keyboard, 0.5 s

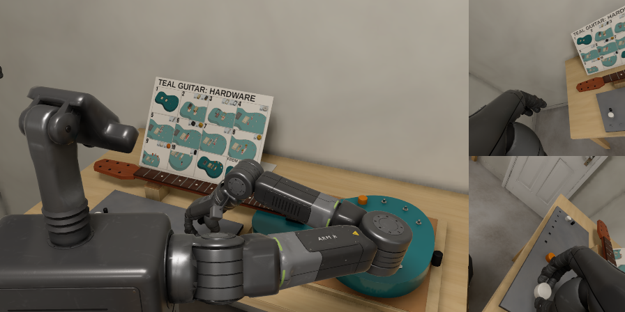R -92 752 875, 0 100 0, -91 0 42, 17, tips 15 29 124, 24 61 125, 6 62 125, -10 43 56, -22 42 51. L -528 357 921, 1 100 1, -1 1 -100, 96, tips 15 12 123, 21 -106 124, 4 -106 125, -13 -107 122, -28 -104 102. Base. Camera 817, -1 51 86, 100 2 0

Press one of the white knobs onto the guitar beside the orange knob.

R> d88 r35 w29 k1 e16 x15
